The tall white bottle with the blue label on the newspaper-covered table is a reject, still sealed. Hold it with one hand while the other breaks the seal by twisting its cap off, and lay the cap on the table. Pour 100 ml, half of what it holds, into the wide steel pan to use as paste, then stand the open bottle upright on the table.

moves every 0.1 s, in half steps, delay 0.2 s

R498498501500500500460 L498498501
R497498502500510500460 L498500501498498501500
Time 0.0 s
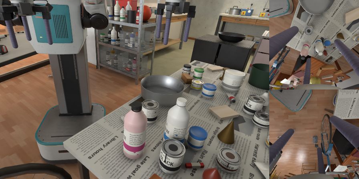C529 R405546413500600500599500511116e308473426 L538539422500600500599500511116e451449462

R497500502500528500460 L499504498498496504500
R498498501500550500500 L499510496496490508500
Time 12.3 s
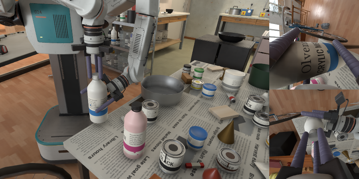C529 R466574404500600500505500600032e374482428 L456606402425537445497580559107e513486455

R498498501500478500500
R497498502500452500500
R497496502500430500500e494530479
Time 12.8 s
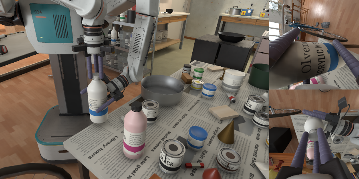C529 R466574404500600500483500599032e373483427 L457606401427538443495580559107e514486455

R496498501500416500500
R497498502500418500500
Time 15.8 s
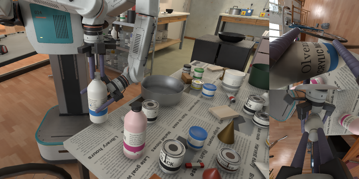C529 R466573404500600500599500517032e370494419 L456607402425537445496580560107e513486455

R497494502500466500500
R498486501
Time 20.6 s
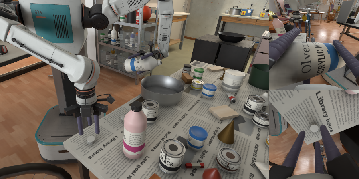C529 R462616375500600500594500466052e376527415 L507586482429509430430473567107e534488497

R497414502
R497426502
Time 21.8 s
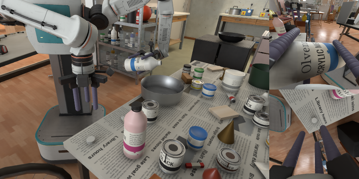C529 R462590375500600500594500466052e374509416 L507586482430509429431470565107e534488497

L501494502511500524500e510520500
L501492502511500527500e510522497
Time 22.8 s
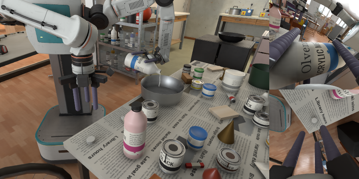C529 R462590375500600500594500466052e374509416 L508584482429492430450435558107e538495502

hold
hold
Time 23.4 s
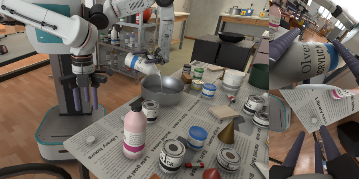C529 R462590375500600500594500466052e374509416 L509584481429491430452432556107e538495503

hold
hold
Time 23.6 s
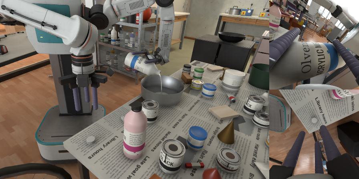C529 R462590375500600500594500466052e374509416 L509584481429491430452432556107e538495503

hold
hold
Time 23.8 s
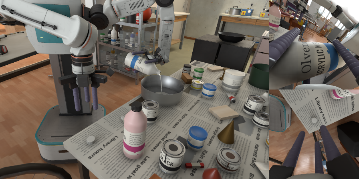C529 R462590375500600500594500466052e374509416 L509584481429491430452432556107e538495503

hold
hold
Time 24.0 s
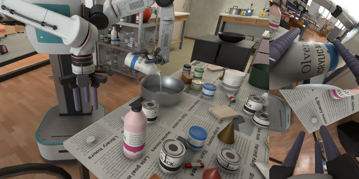C529 R462590375500600500594500466052e374509416 L509584481429491430452432556107e538495503

hold
hold
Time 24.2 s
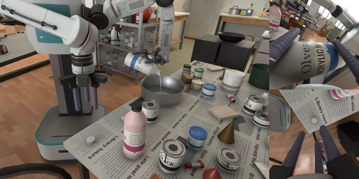C529 R462590375500600500594500466052e374509416 L509584481429491430452432556107e538495503

hold
hold
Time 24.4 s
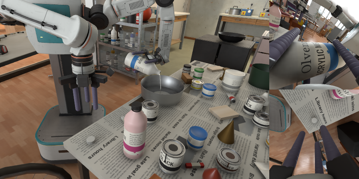C529 R462590375500600500594500466052e374509416 L509584481429491430452432556107e538495503

hold
hold
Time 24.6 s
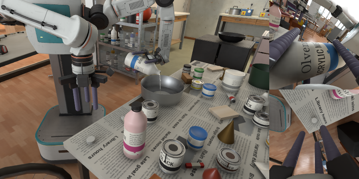C529 R462590375500600500594500466052e374509416 L509584481429491430452432556107e538495503

hold
hold
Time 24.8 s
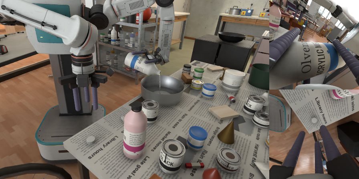C529 R462590375500600500594500466052e374509416 L509584481429491430452432556107e538495503

hold
hold
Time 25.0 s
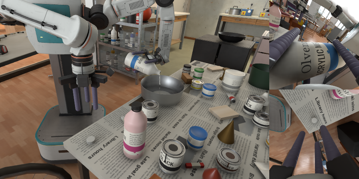C529 R462590375500600500594500466052e374509416 L509584481429491430452432556107e538495503

hold
hold
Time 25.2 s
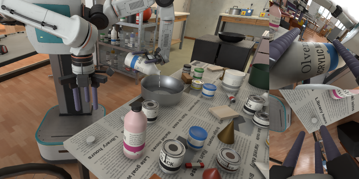C529 R462590375500600500594500466052e374509416 L509584481429491430452432556107e538495503

hold
hold
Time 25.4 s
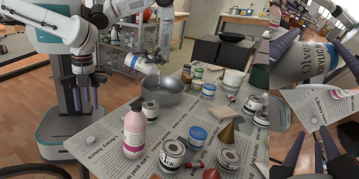C529 R462590375500600500594500466052e374509416 L509584481429491430452432556107e538495503

hold
hold
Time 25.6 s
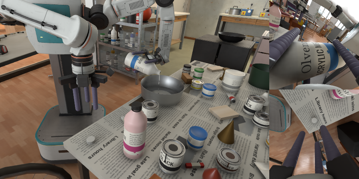C529 R462590375500600500594500466052e374509416 L509584481429491430452432556107e538495503

hold
hold
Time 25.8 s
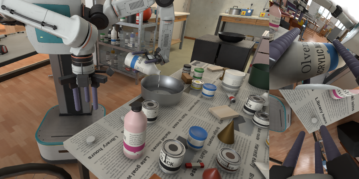C529 R462590375500600500594500466052e374509416 L509584481429491430452432556107e538495503

hold
hold
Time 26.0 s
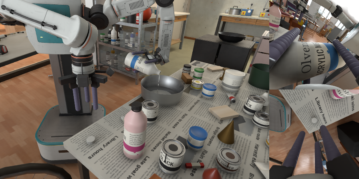C529 R462590375500600500594500466052e374509416 L509584481429491430452432556107e538495503

hold
L497496502499500498500
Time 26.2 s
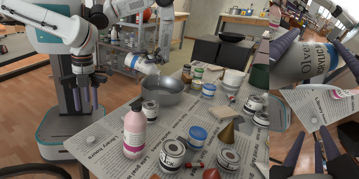C529 R462590375500600500594500466052e374509416 L509584481429491430452432556107e538495503

L497496502497500492500
L497498502495500486500
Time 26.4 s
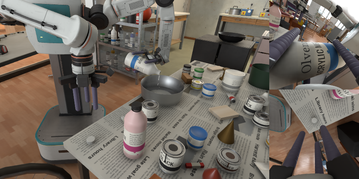C529 R462590375500600500594500466052e374509416 L509584481429491430452433556107e538495503

L494500502491500479500
L492502503489500473500
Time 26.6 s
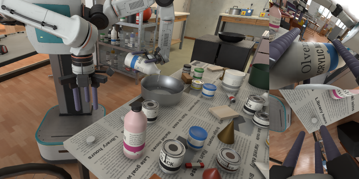C529 R462590375500600500594500466052e374509416 L508584482429493430450435557107e538495503

L492500503487500470500
L495500504487500470500
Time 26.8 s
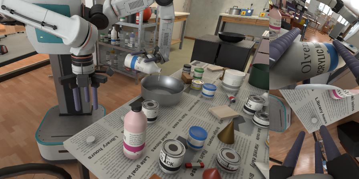C529 R462590375500600500594500466052e374509416 L508585482429496430444442560107e538494501

L495502504487500470500
L495502504488502471500e492492473
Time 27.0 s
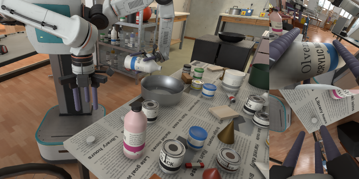C529 R462590375500600500594500466052e374509416 L508585482429500430440450562107e537492499

L494500502492502476500
L494498502495500484500
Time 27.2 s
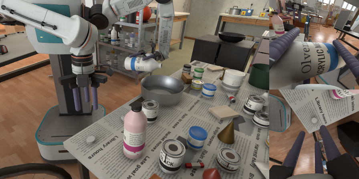C529 R462590375500600500594500466052e374509416 L507585482429504430434460564107e536491496

L497498502497500492500
hold
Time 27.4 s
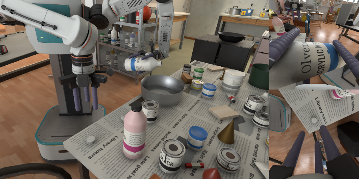C529 R462590375500600500594500466052e374509416 L507586482429509430431470566107e535490493

hold
hold
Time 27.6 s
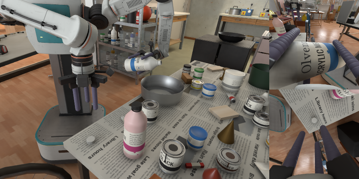C529 R462590375500600500594500466052e374509416 L507586482429510430430472566107e534489493

hold
hold
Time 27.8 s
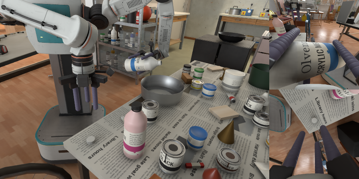C529 R462590375500600500594500466052e374509416 L507586482429510430431472566107e534489493

hold
hold
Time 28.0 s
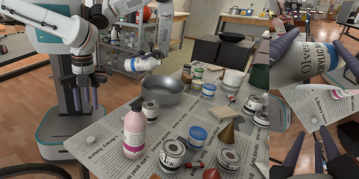C529 R462590375500600500594500466052e374509416 L507586482429510430431472566107e534489493

hold
L497496502499500498500
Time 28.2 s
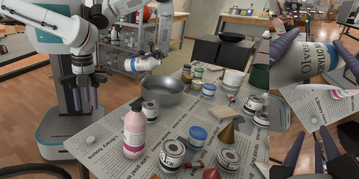C529 R462590375500600500594500466052e374509416 L507586482429510430431472566107e534489493

hold
hold
